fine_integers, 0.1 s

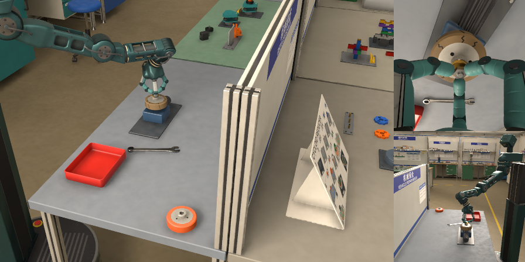R 546 271 129, 5 4 -100, 94 -35 4, 17, tips 0 -17 135, 15 9 136, -14 8 136. Base. Camera 714 -1416 1059, 1 83 -55, 100 0 2
54584,27085,12861,-25773,-17929,-994,1715,0,-1728,13523,1485,858,13632,-1402,809,13599,0,0,0

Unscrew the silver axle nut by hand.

54590,27095,12849,-25854,-17818,-992,2281,0,-1928,13523,1719,1019,13582,-1657,984,13550,13,0,0
